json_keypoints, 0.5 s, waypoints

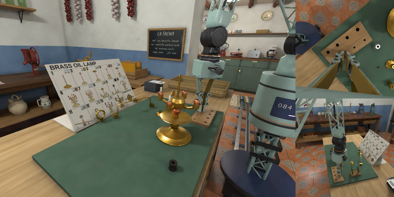R 442 -397 55, 0 0 -100, 70 -71 0, 6. Camera 1180 -260 355, -79 -50 -35, -55 84 3
{"arm": {"points": [442.2, -397.4, 174.6, 432.8, -388.2, 54.6, 451.0, -406.5, 54.6]}}

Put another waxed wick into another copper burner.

{"arm": {"points": [455.4, -396.0, 225.1, 448.2, -389.0, 105.1, 462.3, -403.2, 105.1]}}
